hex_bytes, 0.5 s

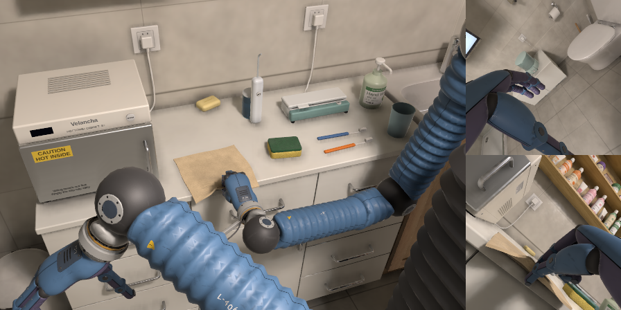R -17 842 874, -25 61 75, -19 -79 58, 1, tips 16 23 145, 15 44 143, 6 35 80, -9 31 71. L -225 611 372, 0 100 0, 95 0 31, 116, tips 15 27 139, 23 -111 142, 6 -111 142, -11 -112 137. Camera 858, 0 64 77, 100 -1 0

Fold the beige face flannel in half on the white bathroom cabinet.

8159EC834AD78467BEFFF81996A7DA84C6A17277FD8107CD8008007CC800800800800800800000800800800800800800800800800800800800
